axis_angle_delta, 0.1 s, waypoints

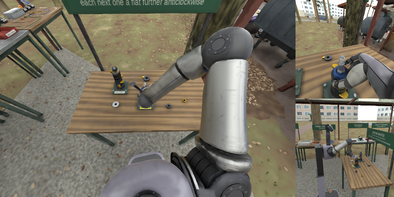R 504 -75 146, 59 32 -74, 47 -88 0, 38, tips 12 5 104, 12 74 106, 5 36 62, -8 34 55. Base. Head -11 57. Camera 120 -15 627, 54 -10 -84, -19 -98 0

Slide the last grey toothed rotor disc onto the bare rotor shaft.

position: -1.2 -1.2 2.0; rotation: 0.00 -0.58 -0.81 0.3; gripper: 3.8; thumb: 0.0 -0.1 0.0; index: 0.0 0.0 0.0; middle: 0.0 0.0 -0.1; ring: 0.0 0.0 0.0
base: -0.1 0.0 0.0
head: -0.1 -0.1
